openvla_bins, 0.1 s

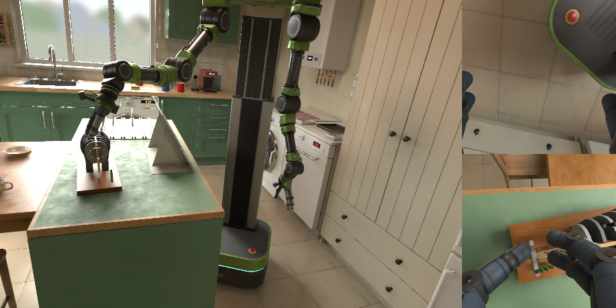R -492 -74 1026, -51 82 26, -32 -46 83, 16, tips 0 -17 145, 12 16 147, -12 16 147. L 297 273 1668, -6 96 26, -40 -26 88, 126, tips 0 75 145, 12 -74 147, -12 -74 147. Base. Camera 1427, 9 -93 -34

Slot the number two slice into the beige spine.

122 123 144 127 137 130 33 128 128 128 128 128 128 128 128 128 128 128 128 128 128 128 255 128 128 128 128 128 128 128 128 128 128 128 128
